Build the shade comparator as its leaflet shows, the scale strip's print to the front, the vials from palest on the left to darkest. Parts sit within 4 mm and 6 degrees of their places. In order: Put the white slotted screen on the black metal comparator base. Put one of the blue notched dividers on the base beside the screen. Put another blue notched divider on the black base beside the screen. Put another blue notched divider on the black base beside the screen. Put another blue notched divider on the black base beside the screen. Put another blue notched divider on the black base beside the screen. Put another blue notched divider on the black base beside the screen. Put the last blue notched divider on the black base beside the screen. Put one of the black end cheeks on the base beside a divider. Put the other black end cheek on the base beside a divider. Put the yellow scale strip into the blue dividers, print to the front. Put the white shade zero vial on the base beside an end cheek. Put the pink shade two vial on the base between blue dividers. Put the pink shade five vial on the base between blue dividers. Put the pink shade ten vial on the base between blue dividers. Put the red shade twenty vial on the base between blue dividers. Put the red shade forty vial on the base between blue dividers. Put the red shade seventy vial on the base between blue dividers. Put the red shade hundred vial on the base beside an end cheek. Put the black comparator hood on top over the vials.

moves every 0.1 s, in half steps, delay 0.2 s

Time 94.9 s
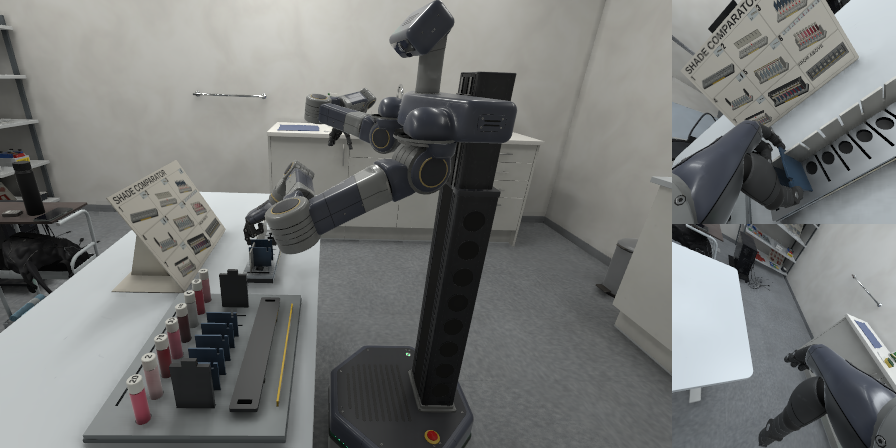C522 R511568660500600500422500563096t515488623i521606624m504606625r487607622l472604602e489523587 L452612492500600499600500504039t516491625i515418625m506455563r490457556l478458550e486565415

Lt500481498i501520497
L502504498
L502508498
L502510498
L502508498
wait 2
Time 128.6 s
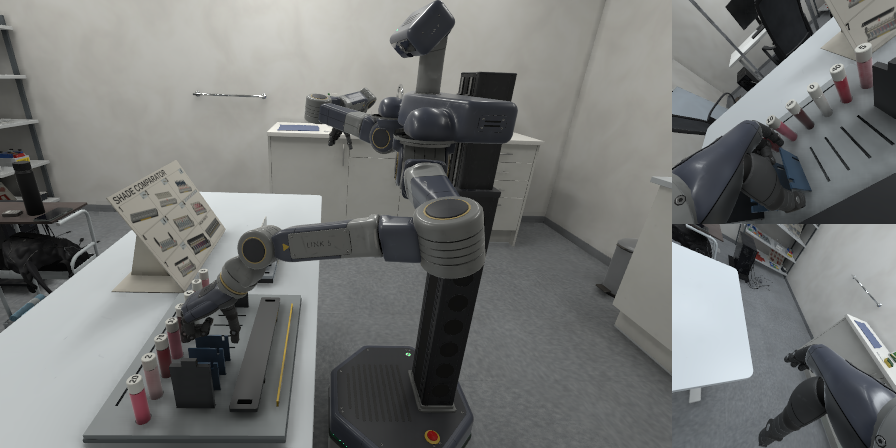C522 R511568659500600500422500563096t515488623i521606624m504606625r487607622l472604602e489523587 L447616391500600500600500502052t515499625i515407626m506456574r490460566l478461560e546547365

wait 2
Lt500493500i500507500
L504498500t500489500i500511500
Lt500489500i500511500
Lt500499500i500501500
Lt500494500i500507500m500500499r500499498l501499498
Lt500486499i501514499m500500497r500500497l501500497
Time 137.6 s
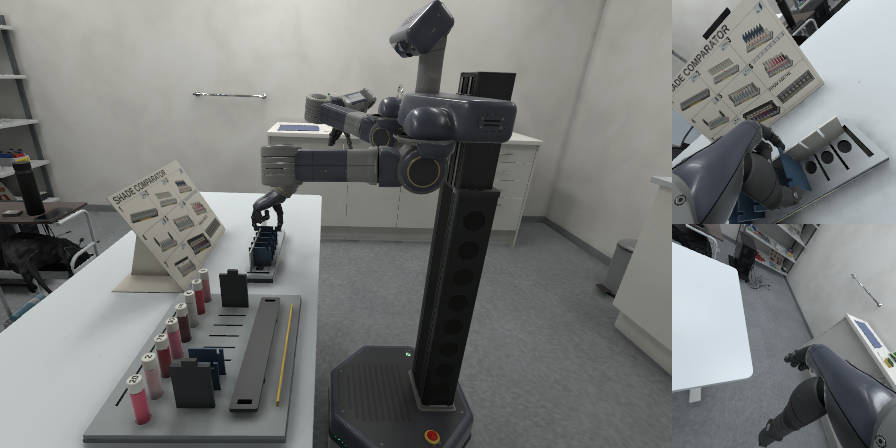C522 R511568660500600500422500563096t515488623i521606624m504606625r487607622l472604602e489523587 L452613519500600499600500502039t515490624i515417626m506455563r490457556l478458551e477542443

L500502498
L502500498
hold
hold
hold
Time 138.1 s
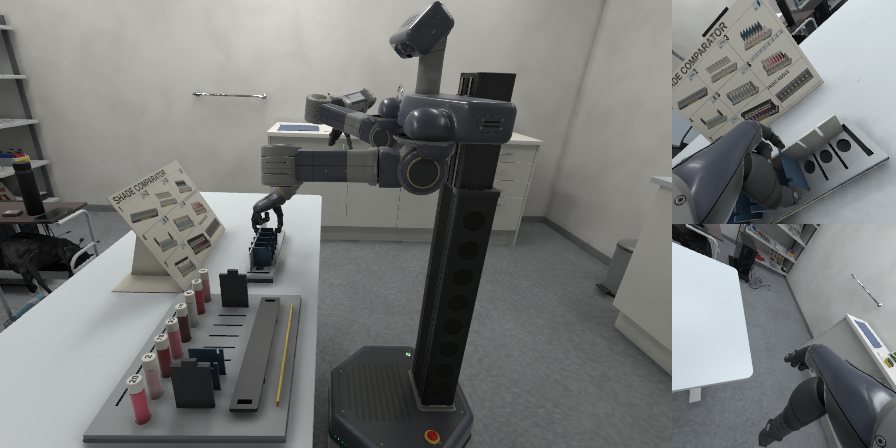C522 R511568660500600500422500563096t515488623i521606624m504606625r487607622l472604602e489524587 L452614519500600499600500502039t515490624i515417626m506455563r490457556l478458551e477543444

hold
hold
L502502498
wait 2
Lt501485499i502514499
Lt500495500i500505500
Lt500501500i500499500
Lt500502500i500498500
Lt500503500i500497500
Lt500504500i500496500
Lt500507500i500493500m500501505r500502504l500501504
Lt500505500m500502507r500501504l500501503
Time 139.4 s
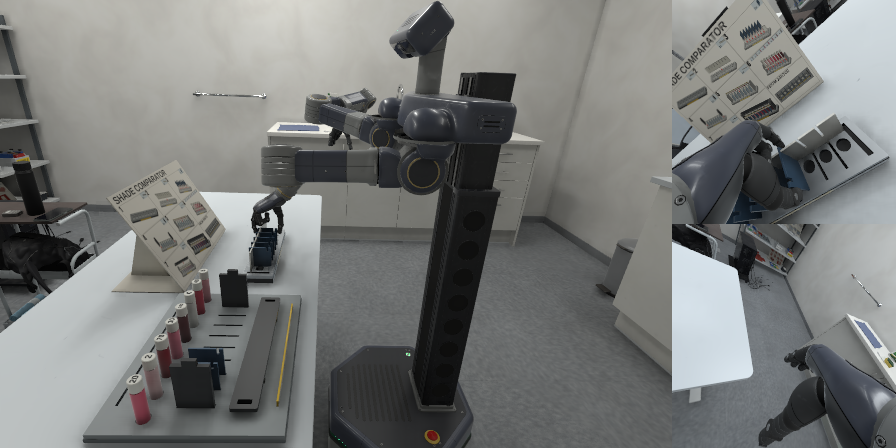C522 R511568660500600500422500563096t515488623i521606624m504606625r487607622l472604602e489524587 L452615519500600499600500502044t515494625i515414626m506455563r490457556l478458551e477543444

Lm500502507r500502507l501502506
Lm500500506r500501504l501500503
Lm500499504r500500503l500499503
Lm500499503r500500502l500500502
L502496498r500500502
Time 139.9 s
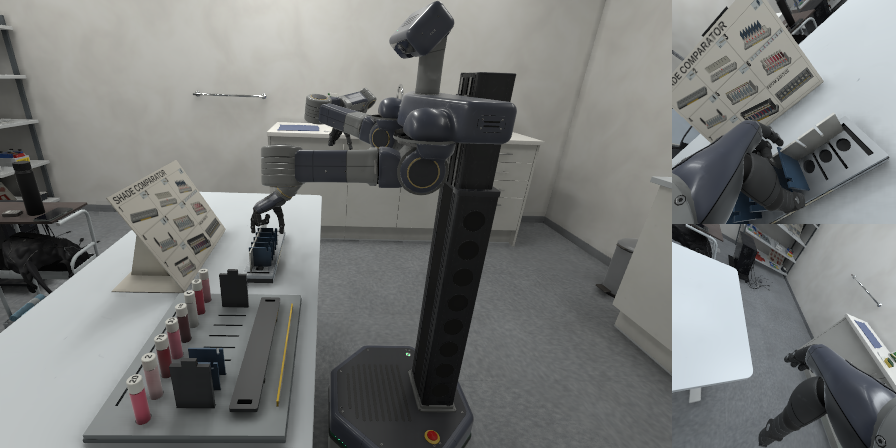C522 R511568660500600500422500563096t515488623i521606624m504606625r487607622l472604602e489524587 L452615519500600499600500502051t515499625i515408626m506457572r490459563l478460557e477543444

L502482498r500500502
L502468496r500500502l501500501
L500462488l501500501
L501462474r500501501e501474474
L501470450l500501501e501472454
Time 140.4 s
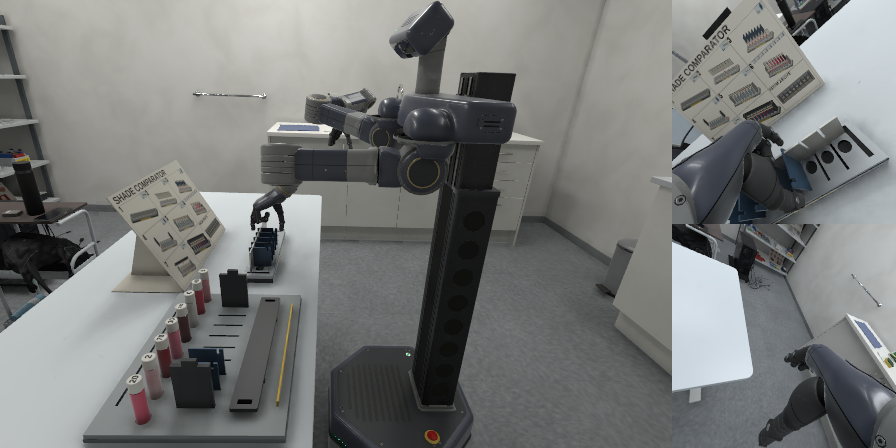C522 R511568660500600500422500563096t515488623i521606624m504606625r487607622l472604602e489524587 L452610519500600499600500502052t515499625i515408626m506456574r490459566l479460559e477540442

L498476430
L498480410
L499482398e519480400
L497484394e527480403
L499486394e537480399
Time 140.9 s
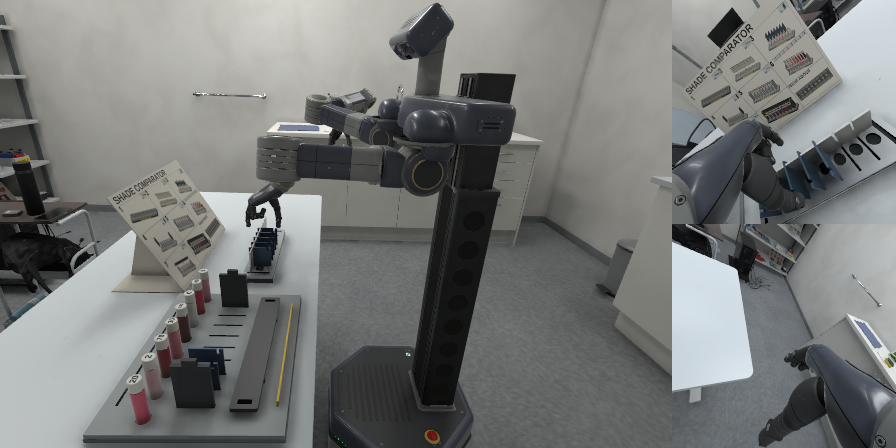C522 R511568660500600500422500563096t515488623i521606624m504606625r487607622l472604602e489524587 L451603501500600499600500502052t515499625i515408626m506456574r490460566l478461560e479534421

L499488394e547482399
L497488394e555486403
L497488394e562484410
L499490394e570484416
L499490392e580486418
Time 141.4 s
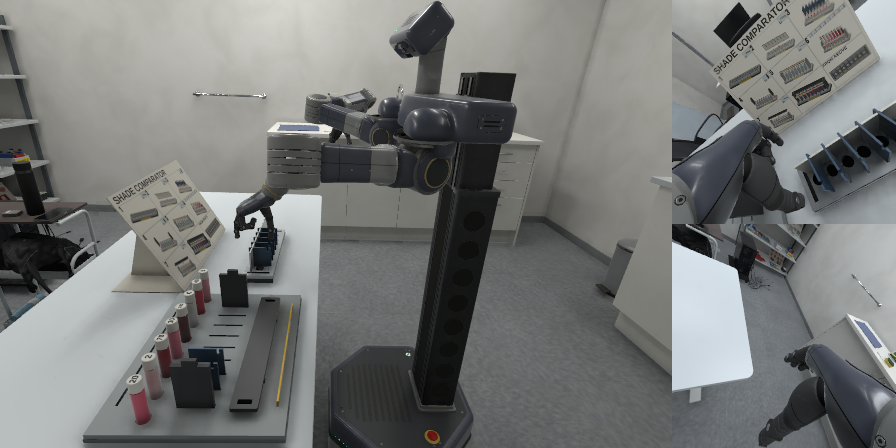C522 R511568660500600500422500563096t515488623i521606624m504606625r487607622l472604602e489523587 L450599471500600499600500502052t515499625i515408626m506456574r490460566l478461560e494529394

L497490392e584488428
L497492394e586488438
L499492394e587486448
L497494392e587488456
L497494392e583490466
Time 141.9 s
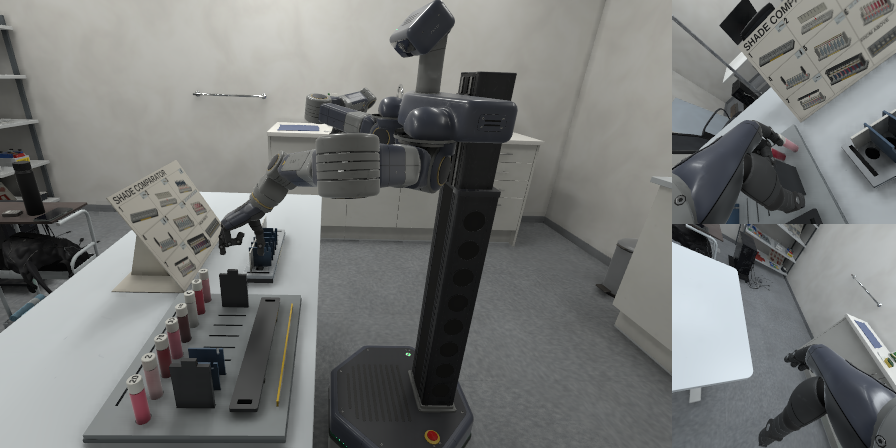C522 R511568660500600500422500563096t515488623i521606624m504606625r487607622l472604602e489523587 L450597442500600499600500502052t515499625i515408626m506456574r490460566l478461560e518525375

L497496392e579492472
L497498394e569498480
L499502394e560500486
L499504394e552504489
L497508396e542514491
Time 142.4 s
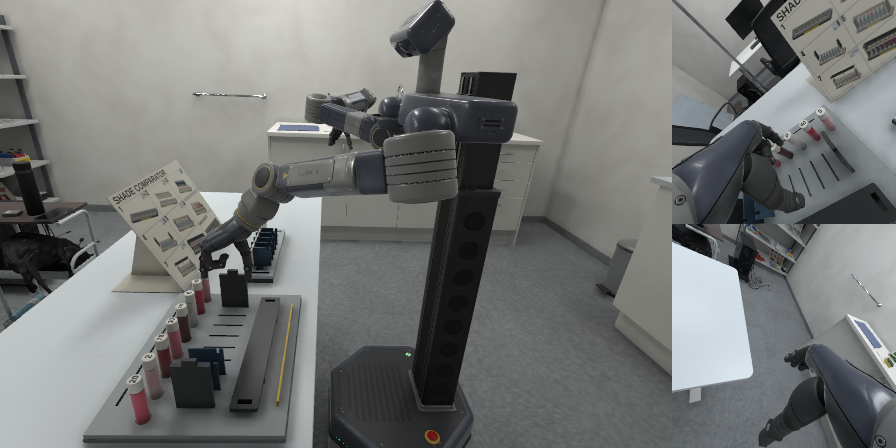C522 R511568659500600500422500563096t515488623i521606624m504606625r487607622l472604602e489523587 L448596412500600499600500502052t515499625i515408626m506456574r490460566l478461560e539524368

L499514402e536524491
L498520416e524526493
L500524436e516524494
L501524460
L501522480500500500500
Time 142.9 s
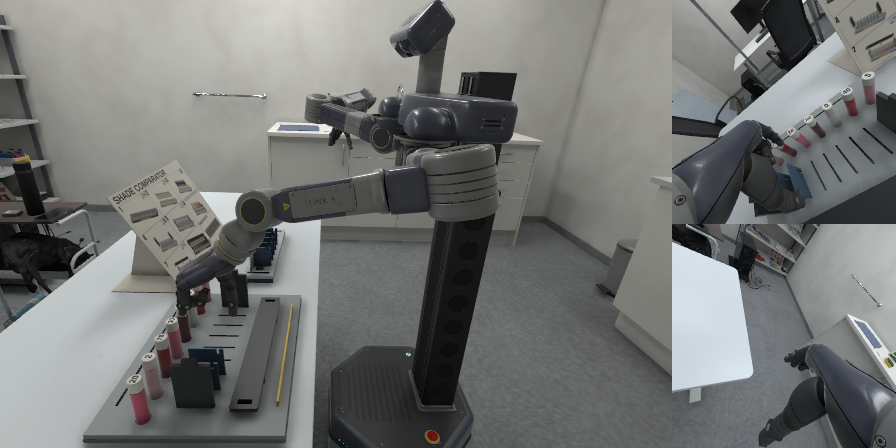C522 R511568659500600500422500563096t515488623i521606624m504606625r487607622l472604602e489523587 L448600385500600500600500503052t515499625i515408626m506456574r490460566l478461560e548529366

L502512492
L502502498
hold
hold
hold
hold
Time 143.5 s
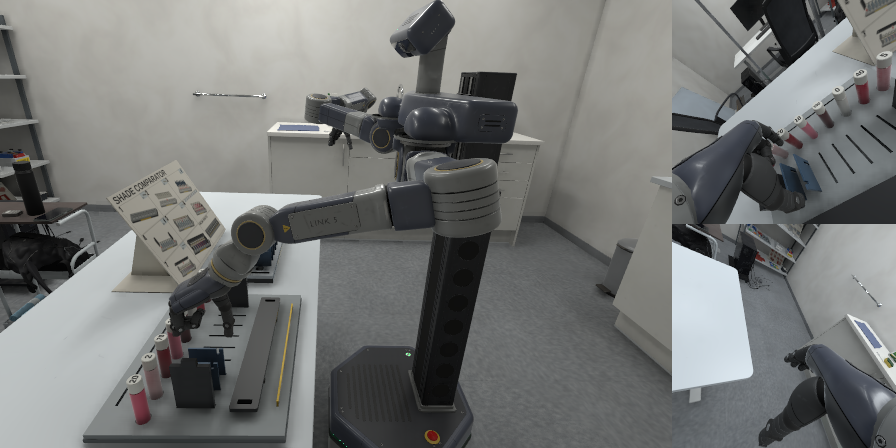C522 R511568659500600500422500563096t515488623i521606624m504606625r487607622l472604602e489523587 L448604381500600500600500502052t515499625i515408626m506456574r490460566l478461560e548532365

L500498502
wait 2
L502498500
hold
L502502500
L502514500
L502528500
L502540500
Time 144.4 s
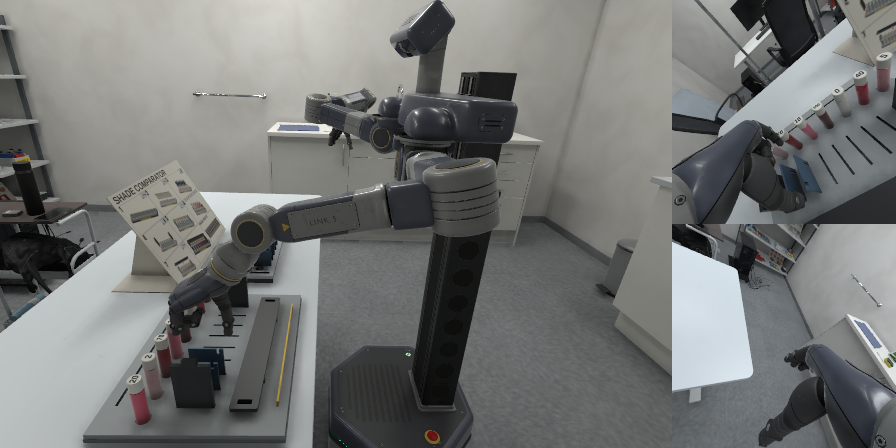C522 R511568659500600500422500563096t515488623i521606624m504606625r487607622l472604602e489523587 L448604382500600500600500502052t515499625i515408626m506456574r490460566l478461560e547533365

L504544500e490522500
L502536500e492518500
L502526500500500502500e496512500
hold
L502502500
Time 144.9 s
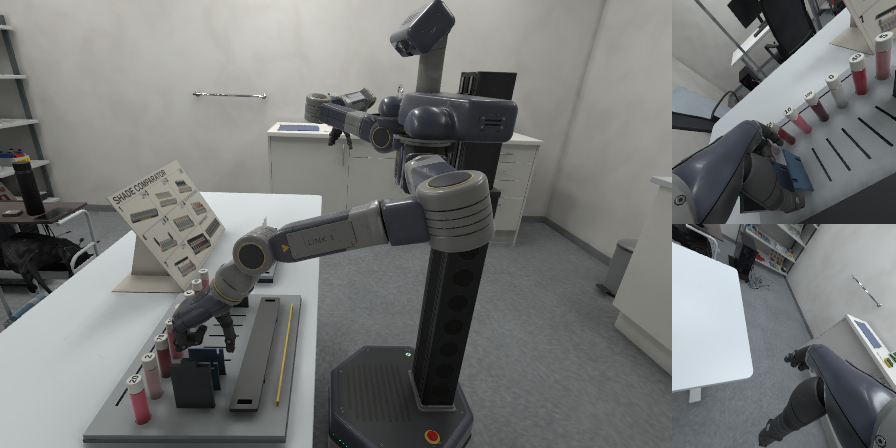C522 R511568659500600500422500563096t515488623i521606624m504606625r487607622l472604602e489523587 L448615382500600500600500502052t515499625i515408626m506456574r490460566l478461560e546538365

hold
hold
Lt500493500i500507500
Lt500489500i500511500
Lt500489500i500511500
Lt500499500i500501500
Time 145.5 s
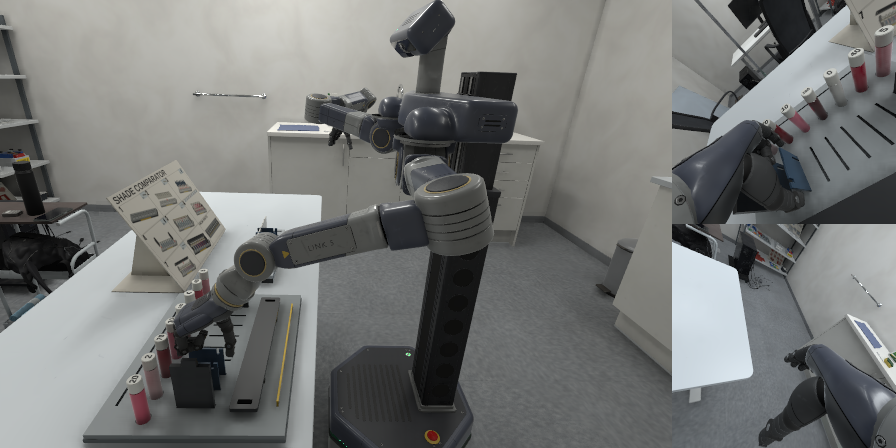C522 R511568659500600500422500563096t515488623i521606624m504606625r487607622l472604602e489523587 L448616382500600500600500502043t515493625i515414626m506456574r490460566l478461560e546538365

Lt501493500i501507500m500500498r500500498l501499498
Lt501485499i502515499m500500497r500500497l501500497
Lt501482498i502518498m500500497l501500497
Lt501480498i502519498m500500497r500500497l501500497
L502496498i501520498m500500497r500500497
L502484500m500500497l500500498
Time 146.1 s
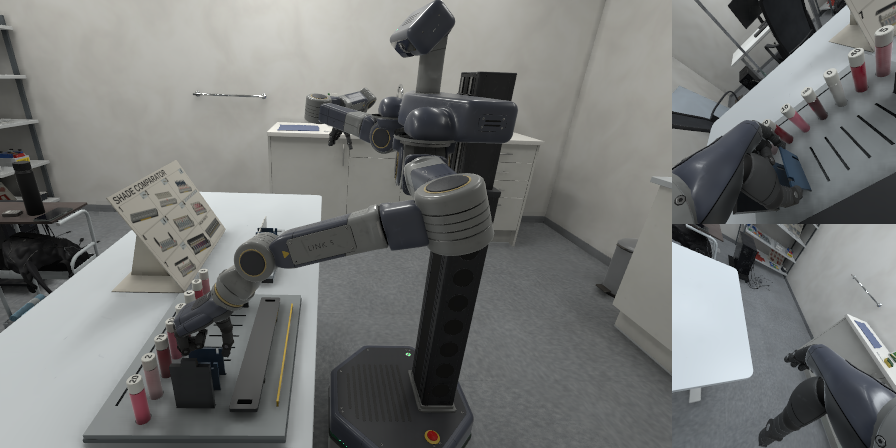C522 R511568659500600500422500563096t515488623i521606624m504606625r487607622l472604602e489523587 L448616382500600500600500502038t515490624i516417626m506456571r490460563l479461557e546538365

L502468502m500500497r500500497l500500498
L502448506
L502430514m500500497r500499497l500499498e506460502
L503422534e498446506
L505420554m500500497r500499498l500499498
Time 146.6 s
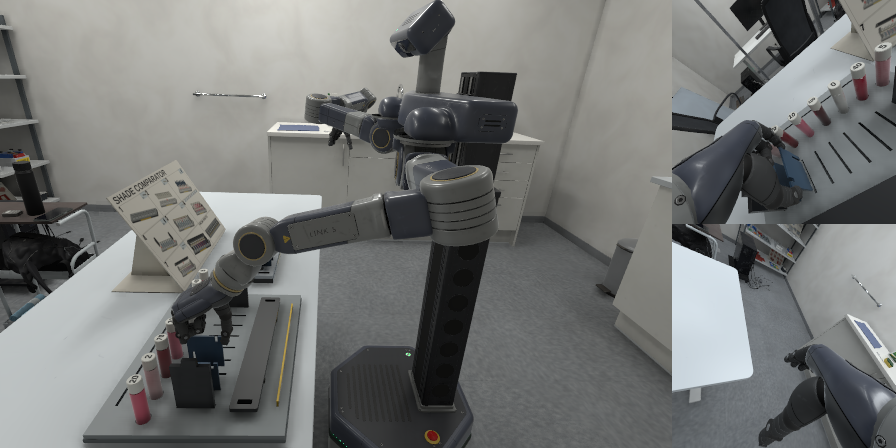C522 R511568659500600500422500563096t515488623i521606624m504606625r487607622l472604602e489523587 L448605383499600500600501502039t515490625i515417626m506456566r490460559l479460553e548532365

L504430574
L504442588e476478507
L503456596m500499499r500499499l500499499e468492505
L503468600e454508505
L505476602e442514508
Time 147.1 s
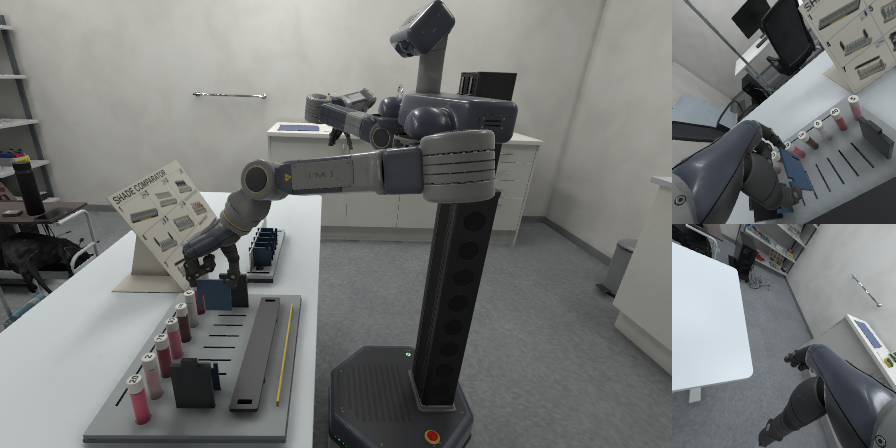C522 R511568659500600500422500563096t515488623i521606624m504606625r487607622l472604602e489523587 L448587404499600500600501502039t515490625i515417626m506456563r490459557l478459551e543522367

L505482604r499498499e432520512
L505488606e421516520
L505494606e413528526
L505498606
L505500606
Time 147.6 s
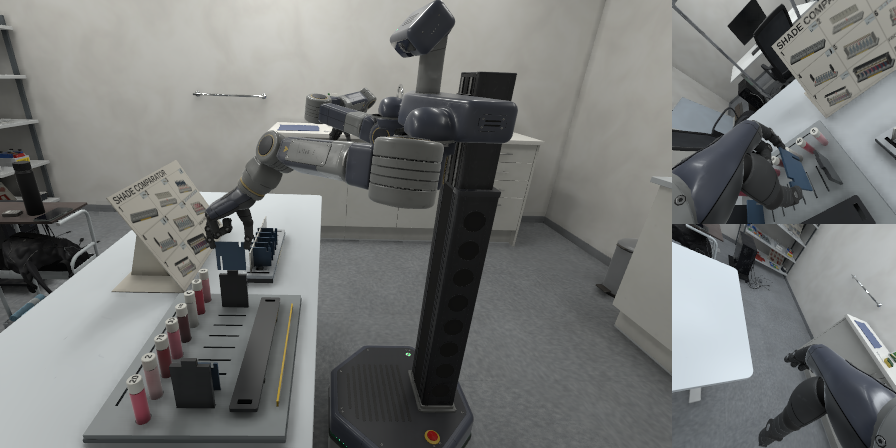C522 R511568659500600500422500563096t515488623i521606624m504606625r487607622l472604602e489523587 L449583434499600500600501502039t515490625i515417626m506455563r490457556l478458551e524528371

L505502606
L505504606e410492570
L505506604e416490578
L505506604e422496584
L505508604e427502592
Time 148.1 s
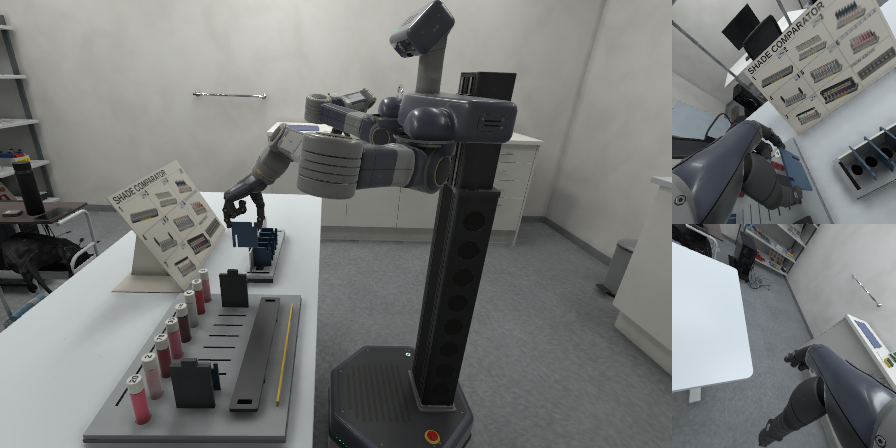C522 R511568660500600500422500563096t515488623i521606624m504606625r487607622l472604602e489523587 L449584464500600500600500502039t515490625i515417626m506455563r489457556l478458551e499527388

L505510604e435506600
L507510606e445506599
L507510604e455510603
L505510604e463514605
L505512602e473512605
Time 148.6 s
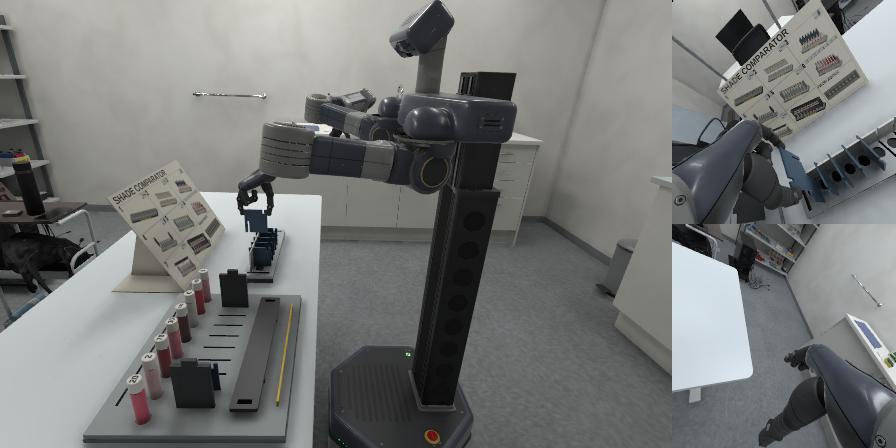C522 R511568660500600500422500563096t515488623i521606624m504606625r487607622l472604602e489523587 L450587494500600500600500502039t515490625i515417626m506455563r489457556l478458551e482528416

L505514600e483510606
L505516596e491514600
L506516582
L504516564
L503516542
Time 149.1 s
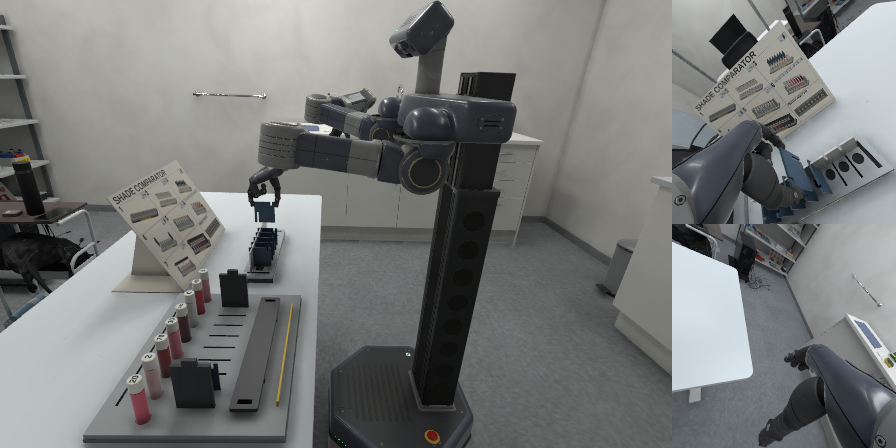C522 R511568660500600500422500563096t515488623i521606624m504606625r487607622l472604602e489524587 L451592521500600499600500502039t515490625i515417626m506455563r489457556l478458551e477532443

L503516524
hold
L502502500
hold
hold
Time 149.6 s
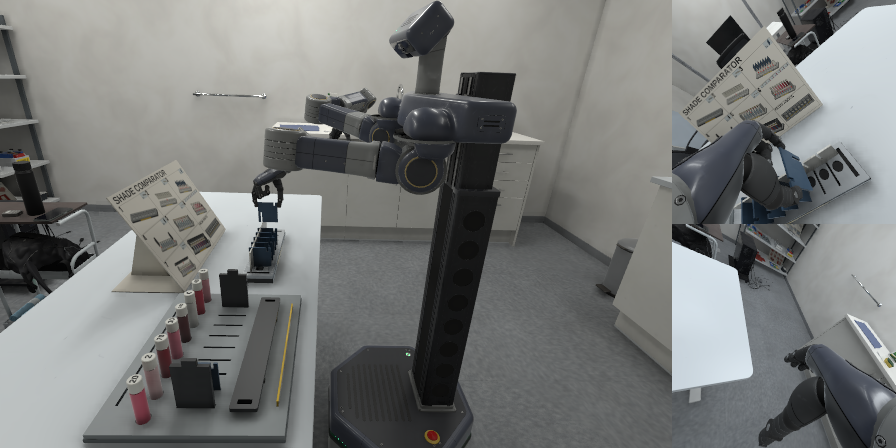C522 R511568660500600500422500563096t515488623i521606624m504606625r487607622l472604602e489523587 L451595528500600500600500502039t515490625i515417626m506455563r489457556l478458551e477535450

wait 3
L504498496
hold
L502498498
hold
hold
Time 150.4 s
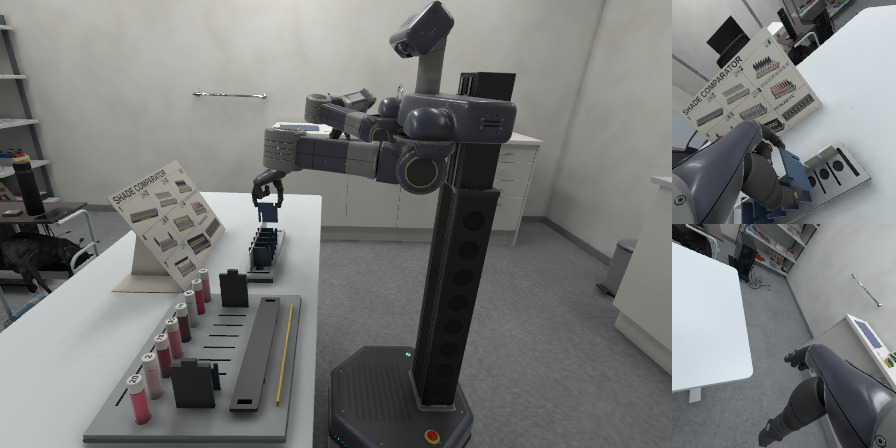C522 R511568660500600500422500563096t515488623i521606624m504606625r487607622l472604602e489523587 L451595528500600500600500502039t515490625i515417626m506455563r489457556l478458551e477535450

L504502498
L506506498
L504512498
L502518498
L502520498e500506502
L502520498e500508502
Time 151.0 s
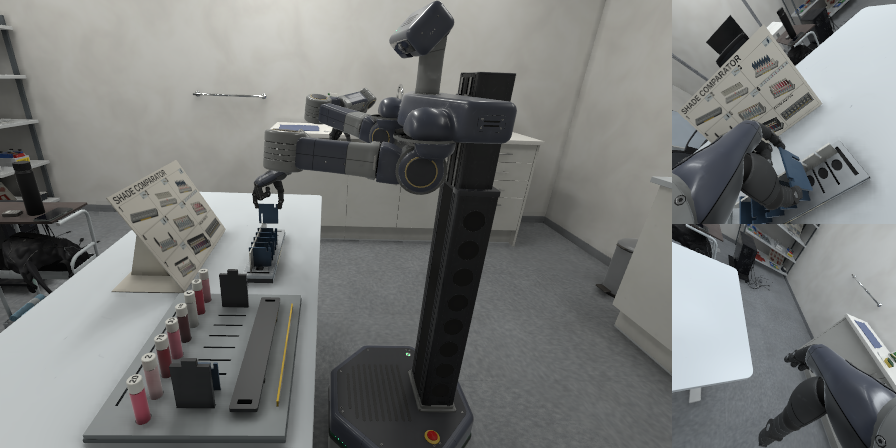C522 R511568660500600500422500563096t515488623i521606624m504606625r487607622l472604602e489523587 L451597528499600500600501502039t515490625i515417626m506455563r489457556l478458551e477536450

L502518498e500508500
L502516498
L502512498
L502510498
L502508498
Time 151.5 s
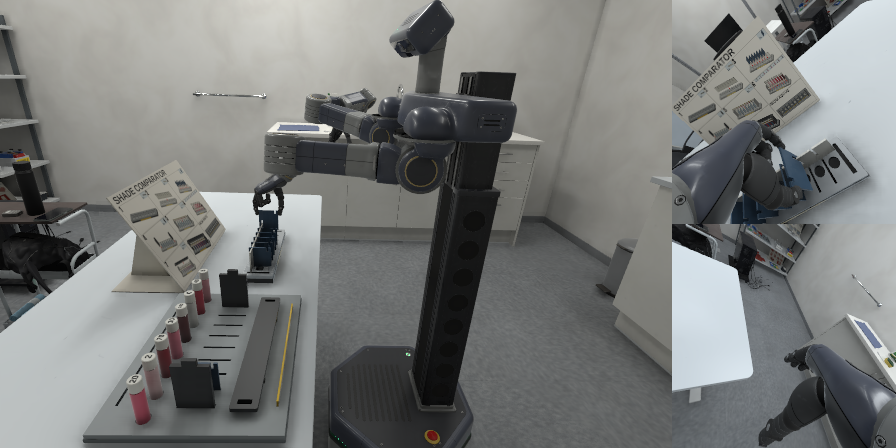C522 R511568660500600500422500563096t515488623i521606624m504606625r487607622l472604602e489523587 L451603528500600500600500502039t515490625i515417626m506455563r489457556l478458551e477538450

L502504498
L502504498
L502504498
L502504498
L500504498
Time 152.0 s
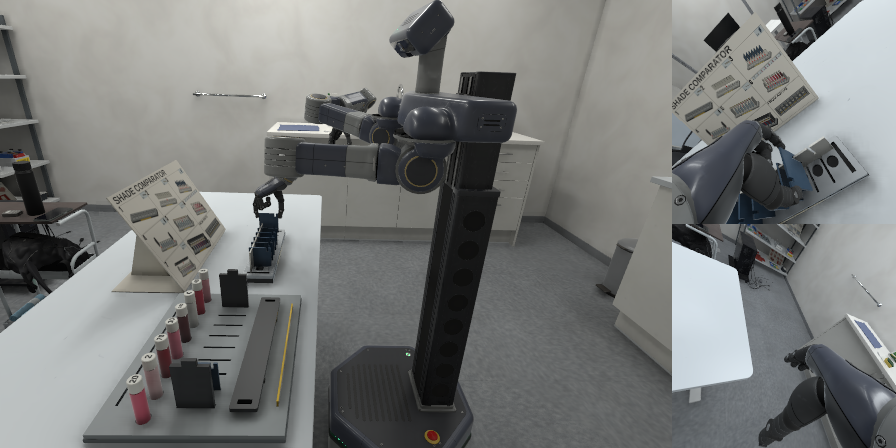C522 R511568660500600500422500563096t515488623i521606624m504606625r487607622l472604602e489523587 L452605528500600500600500502039t515490625i515417626m506455563r489457556l478458551e477540451

L500504498
L502504498
hold
hold
hold
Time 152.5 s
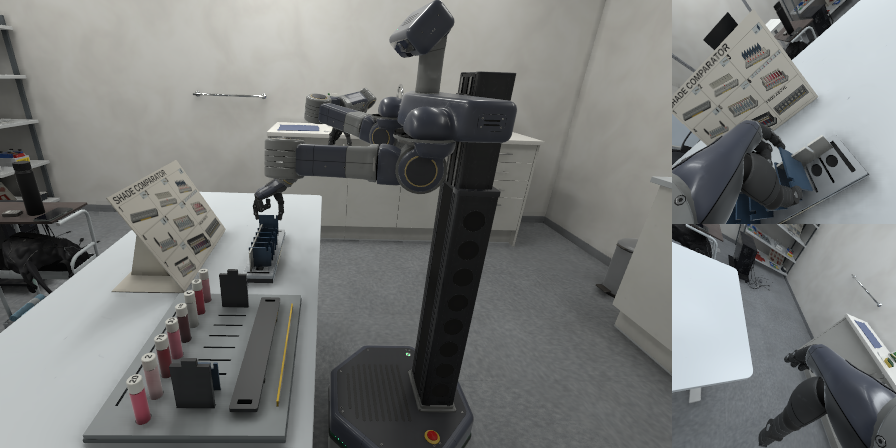C522 R511568660500600500422500563096t515488623i521606624m504606625r487607622l472604602e489523587 L451606528500600500600500502039t515490625i515417626m506455563r489457556l478458551e477540451

L502502498
L502506498502500500500
L502508498
L502510498
L502510498
L502510498
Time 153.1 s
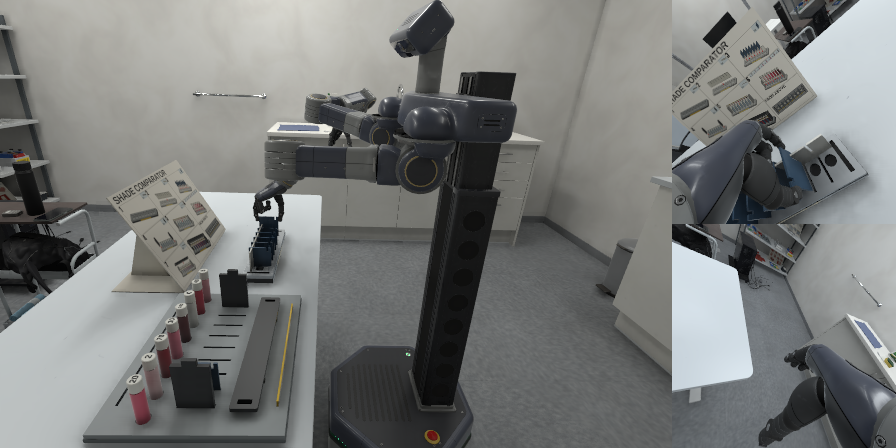C522 R511568660500600500422500563096t515488623i521606624m504606625r487607622l472604602e489523587 L451608528500600500600500502039t515490625i515417626m506455563r489457556l478458551e477542450

L502508498
L502506498
L502504498
L502504498
L502504498
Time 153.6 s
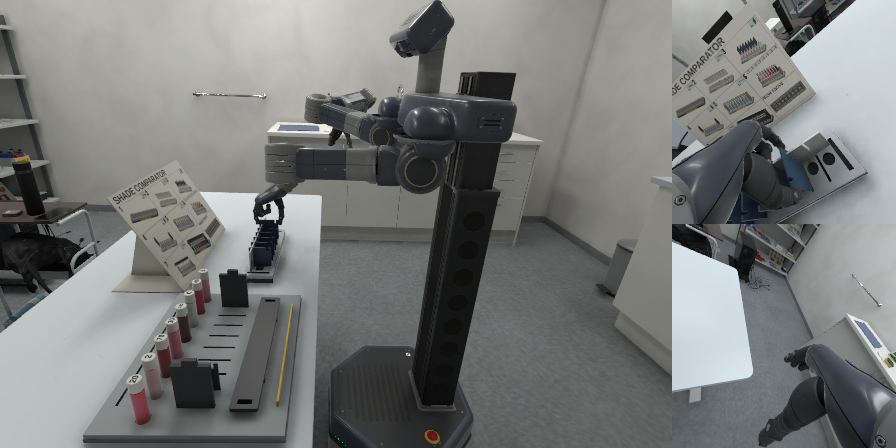C522 R511568660500600500422500563096t515488623i521606624m504606625r487607622l472604602e489523587 L451611528500600500600500502039t515490625i515417626m506455563r489457556l478458551e477543451

L502504498
L502504498
L502508498e500500504
L502508498e502498506
L502504500
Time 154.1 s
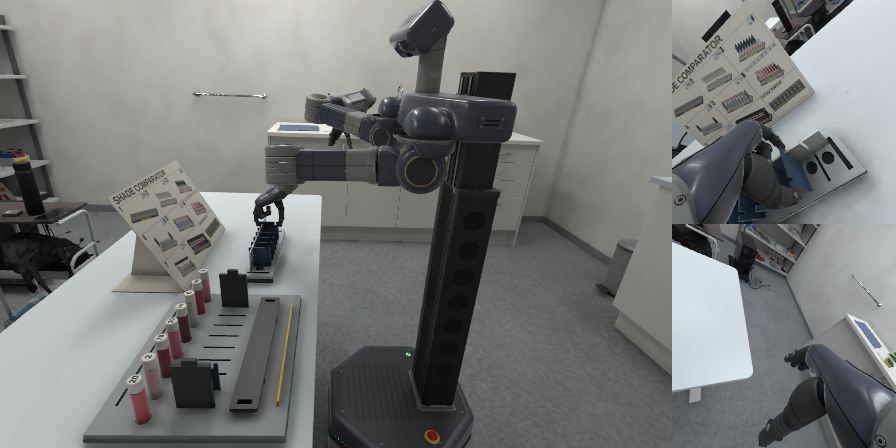C522 R511568660500600500422500563096t515488623i521606624m504606625r487607622l472604602e489524587 L451612528500600500600500502039t515491625i515417626m506455563r489457556l478458551e478544451

L502504498
hold
hold
Lt501483498i501516498
L502498498t501493500i501507500
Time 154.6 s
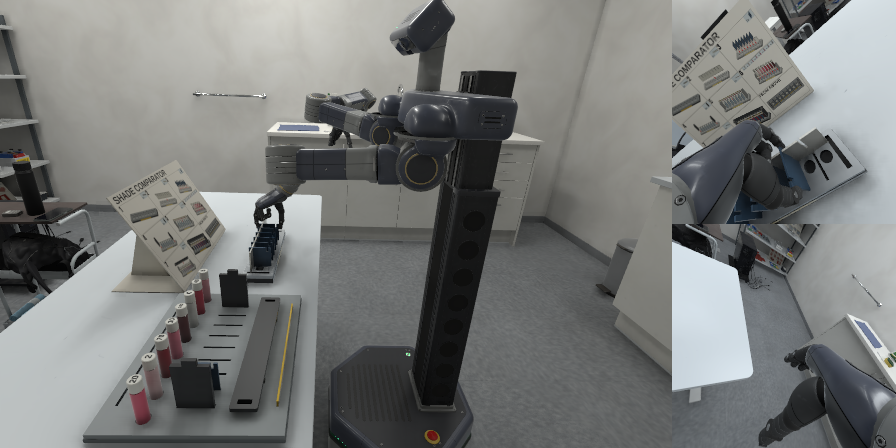C522 R511568660500600500422500563096t515488623i521606624m504606625r487607622l472604602e489523587 L452614528500600501600500502039t515491625i515417626m506455563r489457556l478458551e478544451

Lt500501500i500499500
Lt500502500i500498500
Lt500503500i500497500
Lt500504500i500496500
Lt500507500i500493500m500501504r500502504l500501503
Lt500505500m500502507r500501504
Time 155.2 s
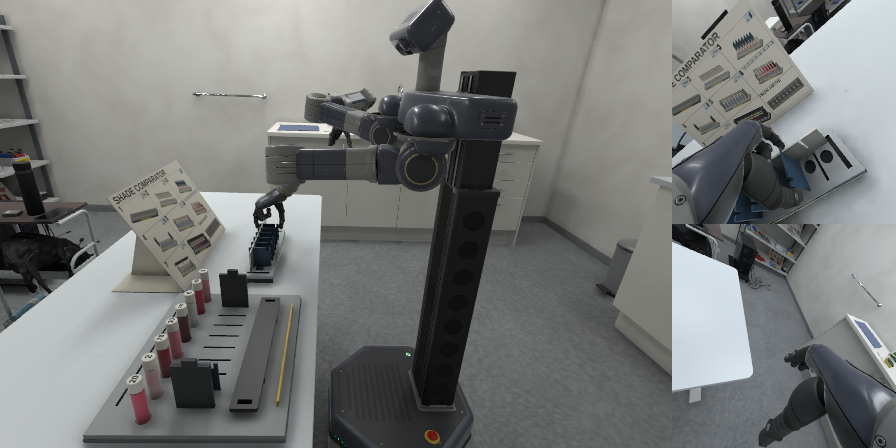C522 R511568660500600500422500563096t515488623i521606624m504606625r487607622l472604602e489523587 L452614528500600500600500502044t515494625i515414626m506455563r489457556l478458551e478544451

Lm500502507r500502507l501502506
Lm500500506
Lm500499505r500500503l500500503
Lr500500502l500500502
Lr500500502
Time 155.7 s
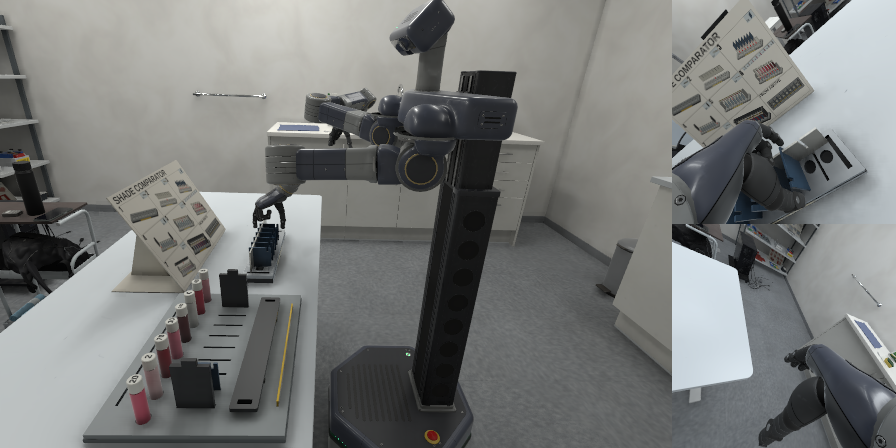C522 R511568660500600500422500563096t515488623i521606624m504606625r487607622l472604602e489523587 L452614528500600500600500502051t515499625i515408626m506457571r490459563l478461557e478544451

L502486498
L502468498r500500502l501500501
L502458490
L503456478498500500500
L499462454496500500500e495474464
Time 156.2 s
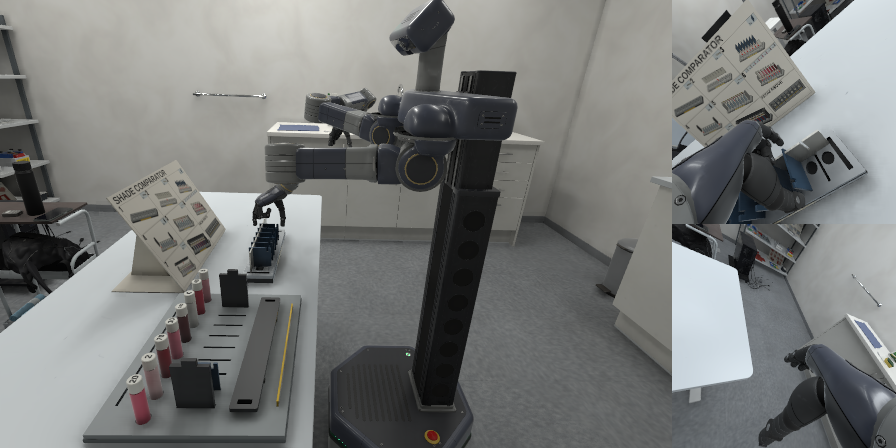C522 R511568660500600500422500563096t515488623i521606624m504606625r487607622l472604602e489523587 L452609528500600501600500502052t515499625i515408626m506456574r490459566l478461559e477541450

Re500500500 L498468430494500500500e496470444
L500476410492500500500e498476426
Re500502500 L499480398492500500500e504478418
L499486392492500498500e510480414
L499490392490500498500e516480412
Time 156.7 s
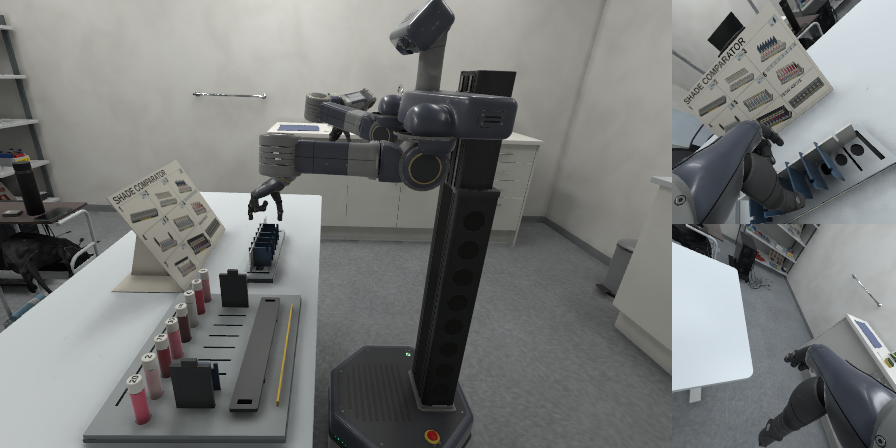C522 R511568660500600500422500563096t515488623i521606624m504606625r487607622l472604602e489522587 L451600510499600496600501502052t515499625i515408626m506456574r490459566l479461559e477534432

L499488392490500500500e522480419
L499492392490500500500e528482419
L499494392490500500500e536478415
L499496392490500500500e542480419
L499496392490498500500e546482425
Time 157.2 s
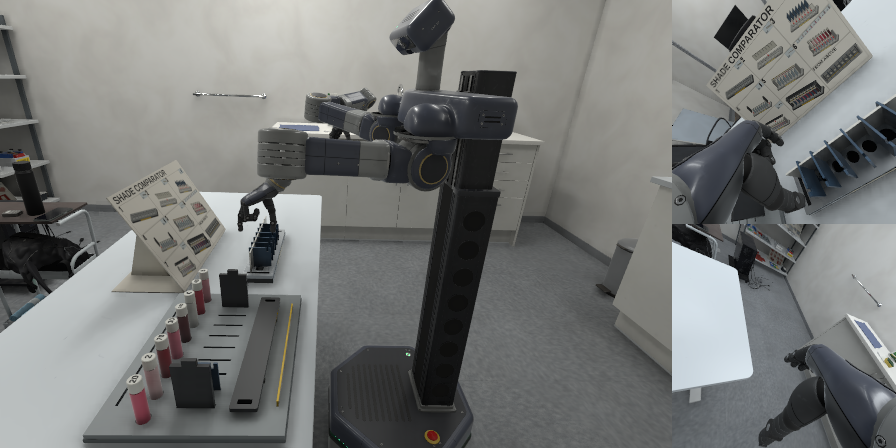C522 R511568660500600500422500563096t515488623i521606624m504606625r487607622l472604602e489522587 L450598480500599487600500502052t515499625i515408626m506456574r490459566l479461559e485528408

L499496392490498500500e552480427
L499498392490500500500e558482432
L499498392490500500500e564482434
L499498392492500500500e570496434
L499500392492500500500e574518434
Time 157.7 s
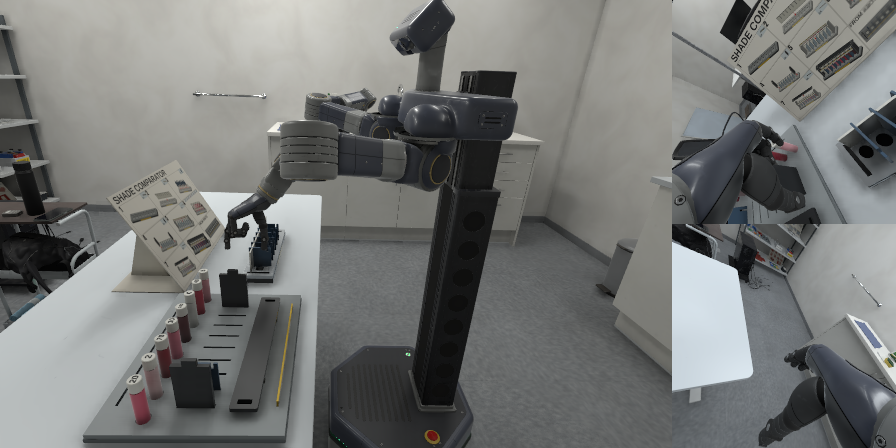C522 R511568660500600500422500563096t515488623i521606624m504606625r487607622l472604602e489523587 L450597449500597478600500503052t515499625i515408626m506456574r490459566l479461559e501523387

L499502392490500500500e571514446
L499502392490500500500e571494458
L499502392490500500500e569486466
L499502392490500500500e567488472
L497504392492500500500e563488478
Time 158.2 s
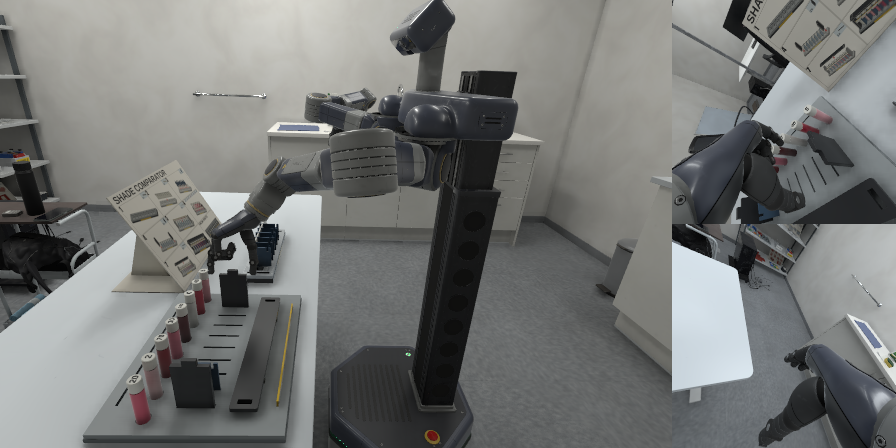C522 R511568659500600500422500563096t515488623i521606624m504606625r487607622l472604602e489523587 L450598419501595469600500503052t515499625i515408626m506456574r490459566l479461559e521523373

L499506392492500500500e559492482
L499508394490500502500e546498487
L499510398490498502500e540498489
L498512410492500500500
L500516426494500500500
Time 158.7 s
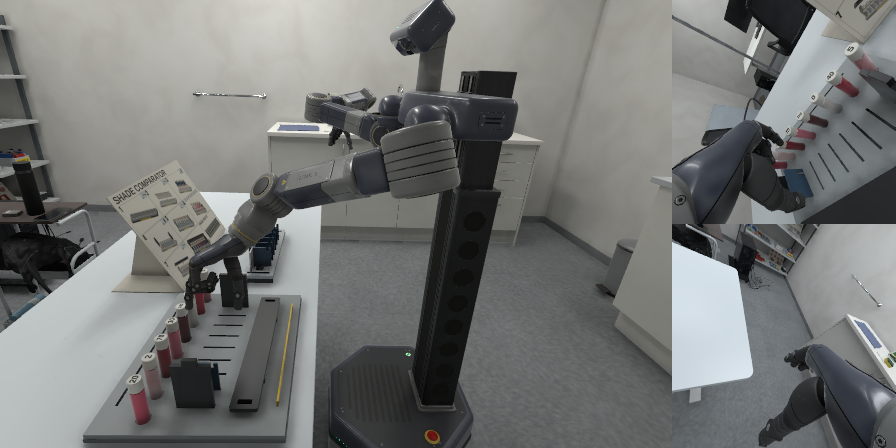C522 R511568659500600500422500563096t515488623i521606624m504606625r487607622l472604602e489523587 L449599389501592461600500503052t515499625i515408626m506456574r490459566l479461559e536521368

L501518450496500502500
L501516470
L500510486498500500500
hold
hold
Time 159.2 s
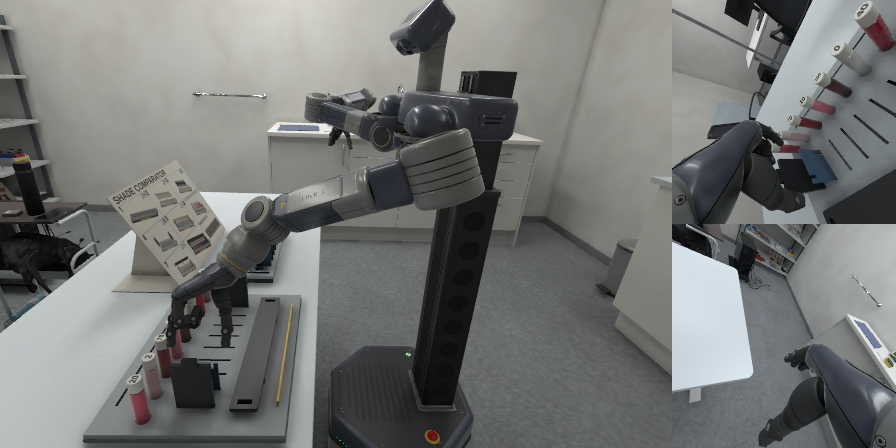C522 R511568659500600500422500563096t515488623i521606624m504606625r487607622l472604602e489523587 L449604373501590457600500503052t515499625i515408626m506456574r490459566l479461559e540524367

hold
hold
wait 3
L502514502
L502532502e490522498
L500542500e488528498
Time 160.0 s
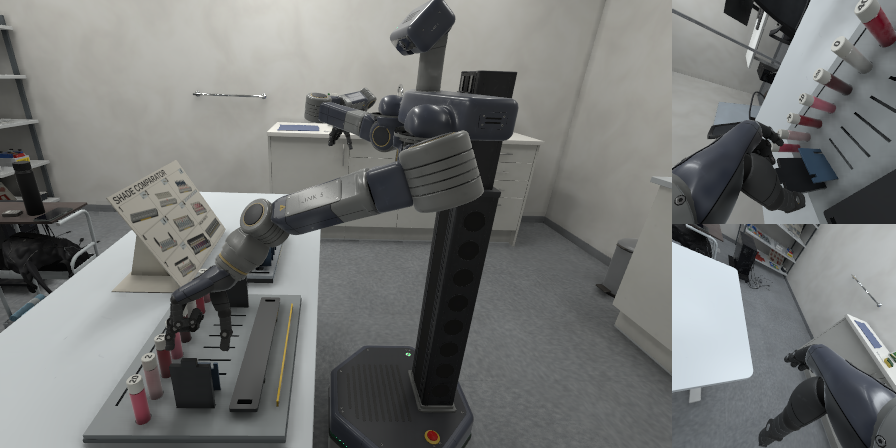C522 R511568659500600500422500563096t515488623i521606624m504606625r487607622l472604602e489523587 L448604373501590457600500503052t515499625i515408626m506456574r490459566l479461559e540526367

L498544500e490534498
L500536500e494532498
L502524500e498520498
L504512500
hold
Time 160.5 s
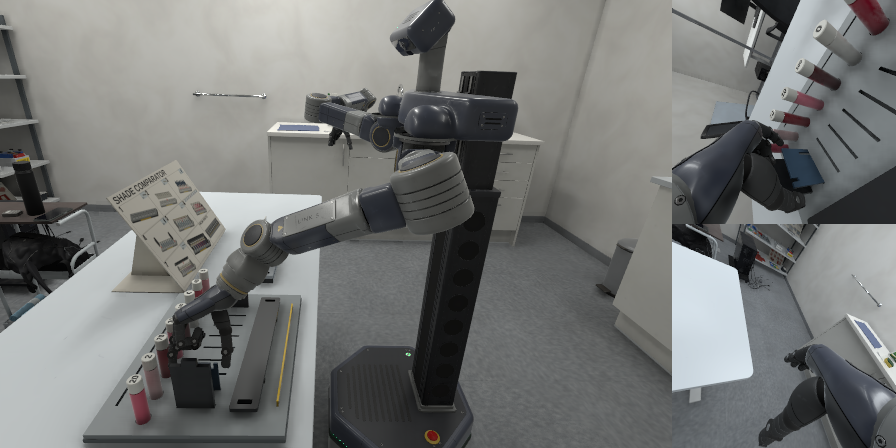C522 R511568659500600500422500563096t515488623i521606624m504606625r487607622l472604602e489522587 L448615373501590457600500503052t515499625i515408626m506456574r490459566l479461559e538533366

hold
hold
L500498498t500493500i500507500
Lt500489500i500511500
L500498500500500502500t500489500i500510500
Lt500499500i500501500
